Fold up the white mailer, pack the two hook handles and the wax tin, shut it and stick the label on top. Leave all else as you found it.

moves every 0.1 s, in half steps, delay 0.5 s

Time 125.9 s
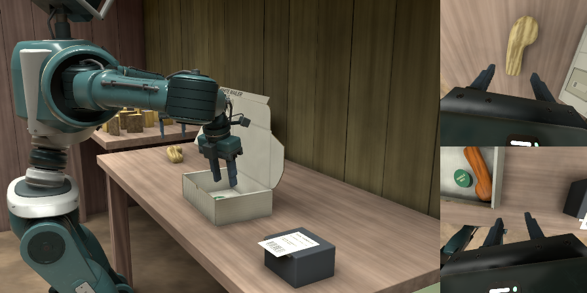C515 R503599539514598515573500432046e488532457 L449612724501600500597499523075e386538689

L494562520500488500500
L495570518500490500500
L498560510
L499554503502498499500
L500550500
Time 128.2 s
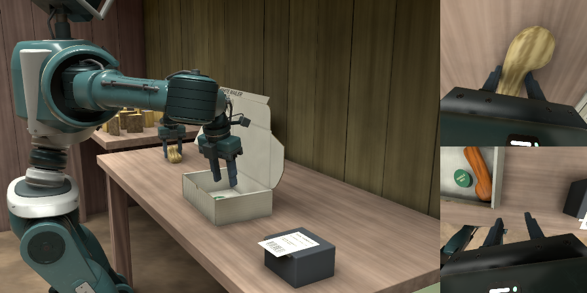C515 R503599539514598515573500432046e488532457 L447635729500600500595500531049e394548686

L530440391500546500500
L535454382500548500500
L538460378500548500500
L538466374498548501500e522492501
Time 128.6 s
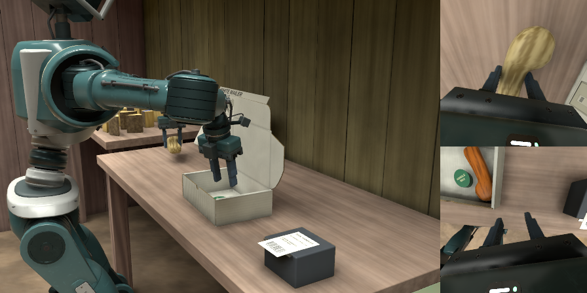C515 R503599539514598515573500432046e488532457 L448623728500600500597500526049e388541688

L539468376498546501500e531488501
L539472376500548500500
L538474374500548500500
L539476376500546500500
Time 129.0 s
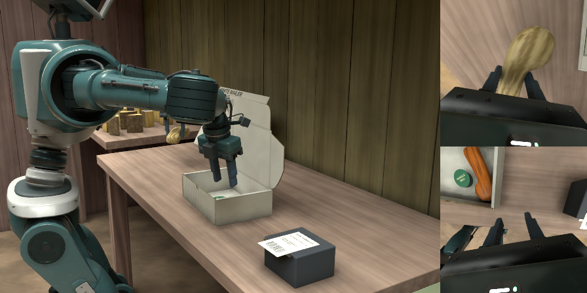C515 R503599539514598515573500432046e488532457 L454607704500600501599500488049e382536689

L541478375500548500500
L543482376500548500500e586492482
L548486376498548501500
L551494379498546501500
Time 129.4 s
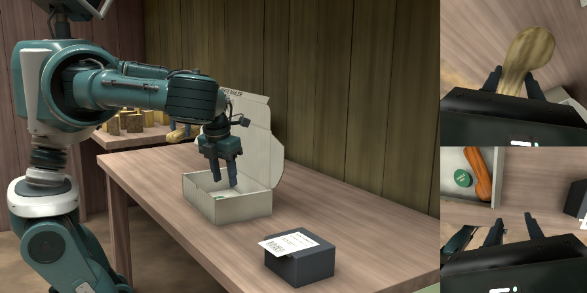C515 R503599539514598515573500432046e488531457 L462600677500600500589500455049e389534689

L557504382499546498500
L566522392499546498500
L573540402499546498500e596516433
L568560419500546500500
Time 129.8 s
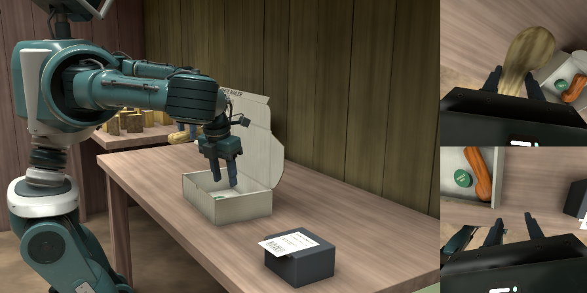C515 R503599539514598515573500432046e488532457 L469596653500600501571501429049e405534686

L560568439499542498500
L537550465499526498500
L516524488499510498500
L504504500499502498500
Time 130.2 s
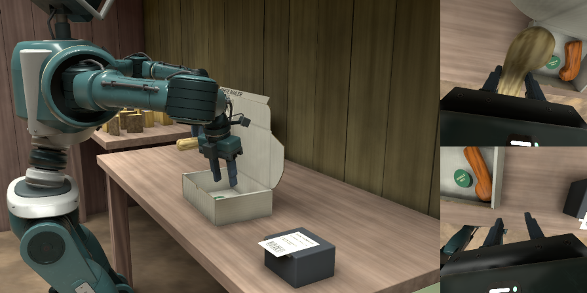C515 R503599539514598515573500432046e488532457 L483597625500600500539500408049e427536675

hold
hold
hold
hold
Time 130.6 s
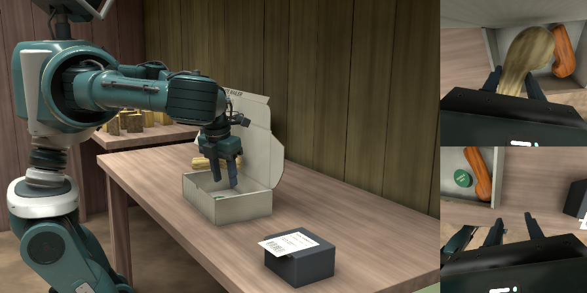C515 R503599539514598515573500432046e488532457 L494610611499600500511500401049e441542662

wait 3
L503524496
L504554494
L502576495
L501578497
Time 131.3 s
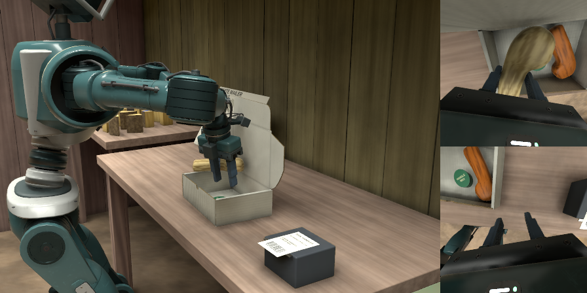C515 R503599539514598515573500432046e488532457 L495610611500600500510500400049e441542662

L500564500e502528486
L500546500
L500534500
L500526500500500500512
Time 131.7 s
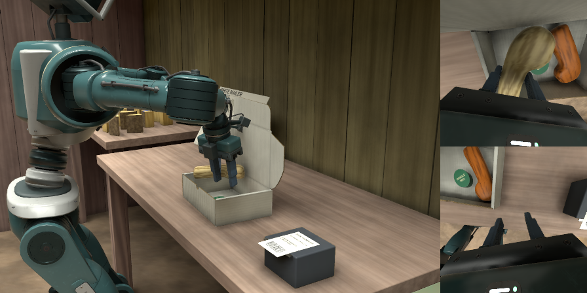C515 R503599539514598515573500432046e488532457 L496618610500600500510500400049e442545661

L500514500
hold
hold
hold
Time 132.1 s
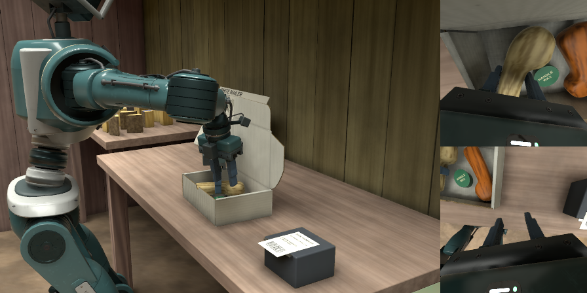C515 R503599539514598515573500432046e488531457 L495630610500600500510500400049e442552658

hold
R537488507508474498500 L500460500
R571478515516448497500 L498418501499504498500
R585472517518438496500 L491394504497518493500e487442537
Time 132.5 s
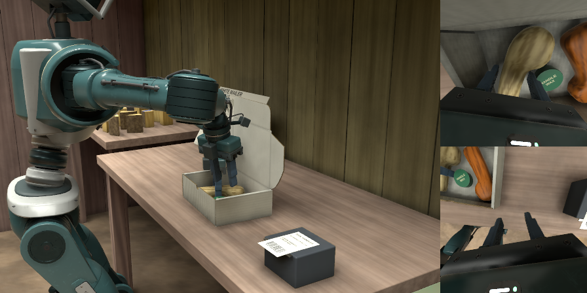C515 R503599539514598515573500432046e488531457 L495634610500600500510500400061e442554657

R585472517517436494500 L478392510493536486500
R585472520517436494500 L457402527491548480500
R583474521517434494500 L438418547490554478496
R580476524519436493500 L440434570488556479500
R580476524519436493500 L452446591488556479495
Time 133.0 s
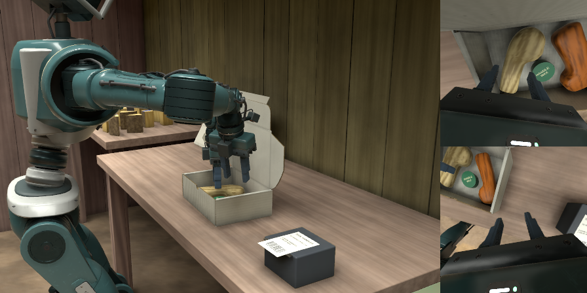C515 R510597541511597523584503446046e487531456 L495625610501600499509499400061e442550659

R578476530517436494500 L467452604488556479500
R571476533515440495500e542506589 L484456607487556477496
R544484523512462497500e527498562 L517458602487556477500
R517496508e508500523 L550460592489556476500
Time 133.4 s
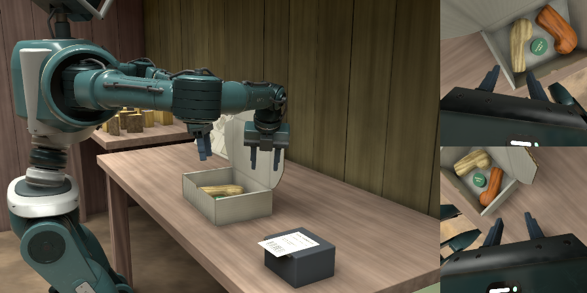C515 R530591545497592539600504497046e490532460 L485603618514598489471494404057e429539674

L575466571490556478500
L586472552491552480500
L560486529493534486500
L528494513498514492497
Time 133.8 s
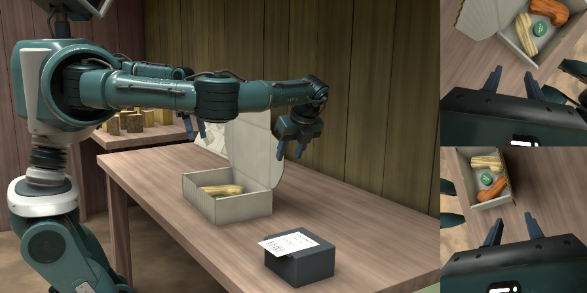C515 R546585552480587546592500540046e498534475 L480592640522593472434493425048e402536686

L506498504501504497497
hold
L502502499
hold
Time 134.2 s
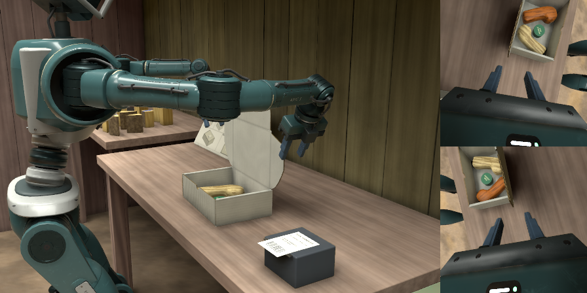C515 R546585552480586546591499542046e499534478 L494586653522588457412499452048e407537685

hold
hold
hold
hold
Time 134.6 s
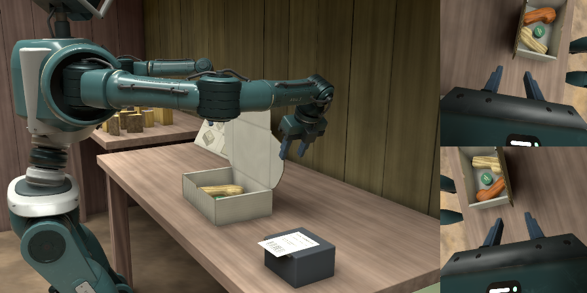C515 R546586552480586546591499542046e499534478 L497585655522586455409501458045e411538684

R502498499
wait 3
R491508524500498500497 L514506478500502500497e517498494
R483514548500496500500 L529514458500502500496e532500487
R480520556498496501497 L533516449500502500497e539502484
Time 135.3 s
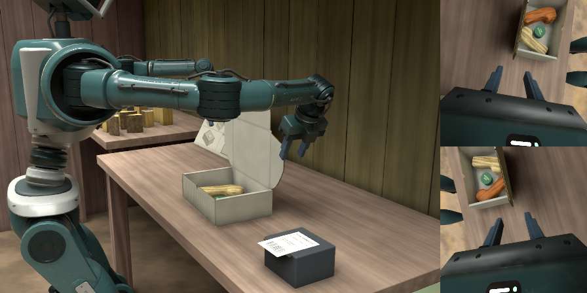C515 R546585552480586546591499542046e499534478 L498585654522587455409501458045e411538684

R480518551 L528516451
R477516546500498500497 L524516453502502499497
R480512538e503502516 L519514460
R490508525500500500497e500496509 L511508477500500500497
hold
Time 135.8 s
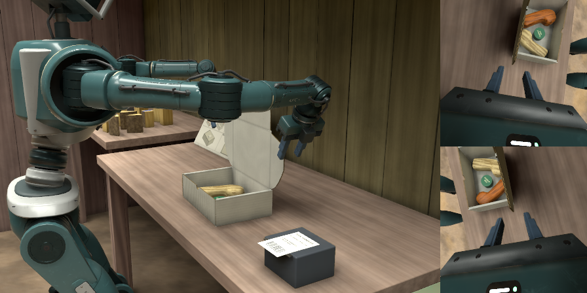C515 R545586555480586546590499543043e500535481 L499586651522586455409501459041e414538682

R500500500500500500497 L500502500500500500497
hold
R500500500500500500497 L500500500500500500497
hold
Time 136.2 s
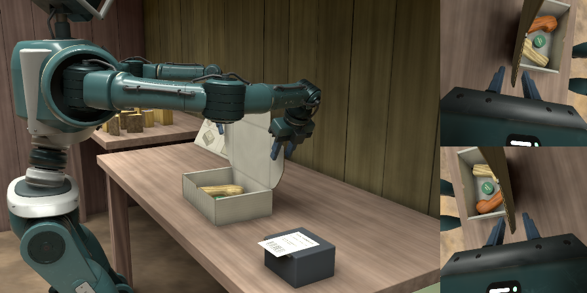C515 R541590567478587545589499545037e502536486 L506590640521587455408501460036e421539679

R500500500500500500497 L500498500499500498497
hold
R500500500500500500497 L500500500500500500497
hold
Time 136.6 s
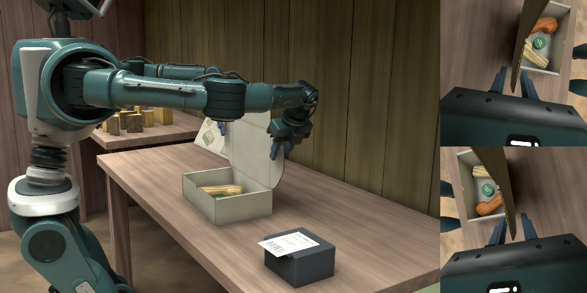C515 R540591568478587545590499544031e502536487 L506591639521587455408501460030e421539678

R500500500500500500497 L500500500500500500497
hold
R500500500500500500497 L500500500500500500497
hold
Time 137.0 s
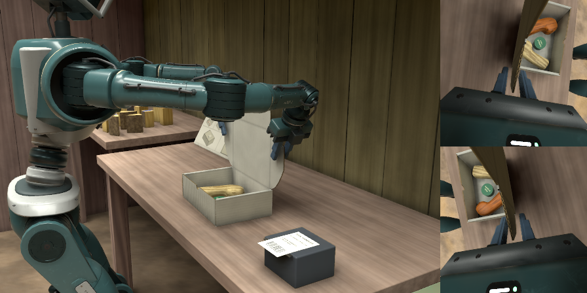C515 R540591568478587545590499544025e502536487 L506590639522587455409502460024e421539679

R500500500500500500497 L500500500500500500497
hold
R500500500500500500497
L500500500500500500497
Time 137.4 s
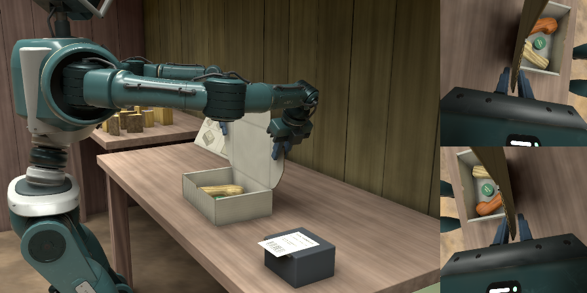C515 R540591568478587545590499544019e502536487 L506590639522587455409502460018e421539679

R500500500500500500497
L500500500500500500497
R500500500500500500497
hold
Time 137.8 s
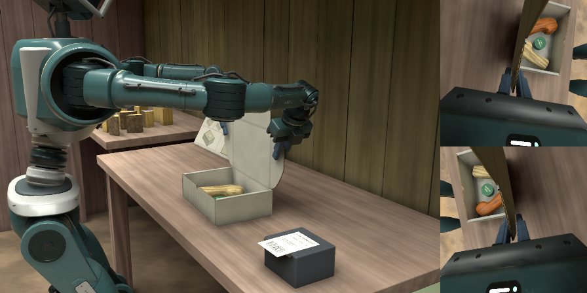C515 R540591568478587545590499544013e502536487 L506590639522587455409502460012e421539679

R500500500500500500500
L500500500500500500500
hold
R500500500500500500508
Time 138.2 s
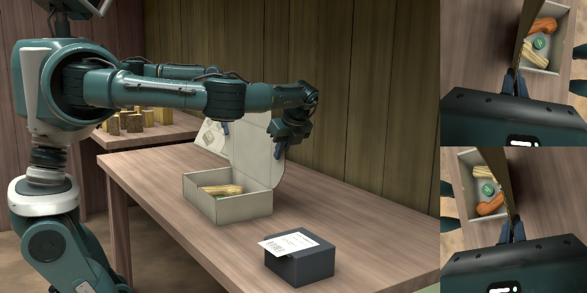C515 R540591568478587545590499544004e502536487 L506590639522587455409502460003e421539679

hold
hold
hold
hold
R492500497500528500500 L495500494500474500500
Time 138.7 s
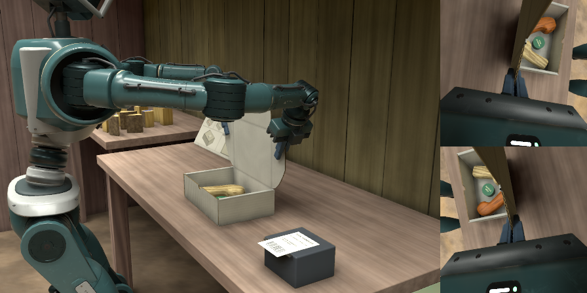C515 R540591568479587545590499544002e502536486 L506590639521587455409501460002e421539679

R483500497501554502500 L489502490500448500500
R476500496501564502500 L482502486499436498500
R477500498501564502500e484478452 L484502485499436498500
R477502502503564501500 L488502484499436498500e476488511
R475502503503566501500 L489504481498436496500e489486505
R474502506504566500500 L488504479498434496500
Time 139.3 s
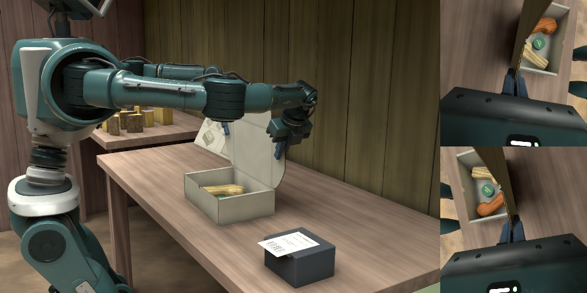C515 R540591568483587547593498537002e501536484 L506590639524587456412501453002e420539680

R474504506504564500500 L490504478498434496500
R477506507503562501500 L492506477500436496500
R476508509504564500500 L493506477499436494500
R476510509508564498500 L493510475498436490500
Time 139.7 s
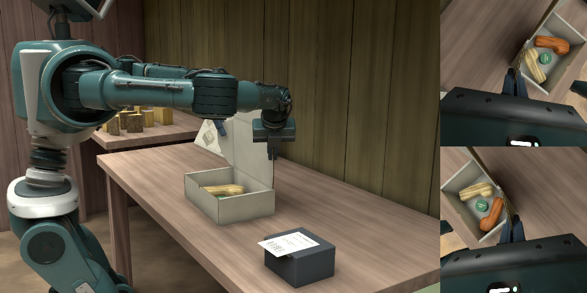C515 R536591567504586551600497497002e497532472 L503590636541586470438502422002e412537683

R473514508511562495500 L490514474496438486500
R470520507514560493500 L486518471496438482500
R467526505520556491508 L482526471496442478500e552544460
R462542498527548483500 L475540470498452468500e539556462
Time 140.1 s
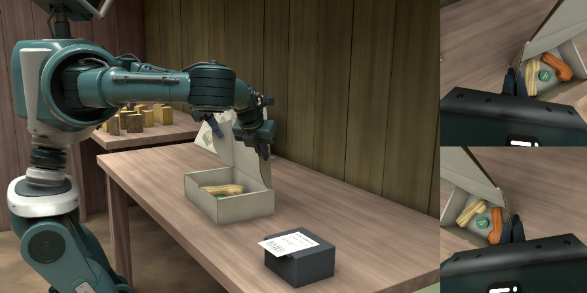C515 R530591568533583544584496445002e496529471 L500591632555584496487503401002e414537683

R456558492530534475500 L467556471502466462496e522572463
R457576485531514468508 L462574476506486457500e500578471
R460582481526498466500 L460582481511502457500e484572481
R470564483516494477500 L469566486509508476508
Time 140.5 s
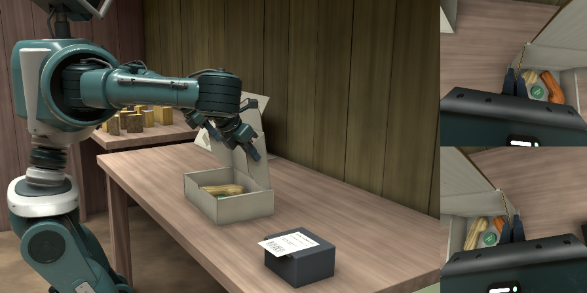C515 R525592569553578533554498416002e500534479 L498592627560578518528501404003e424543677

R485536492508496489500 L483540492501504497500
L495520498496502506500
R502506499501498502500 L499508503
hold
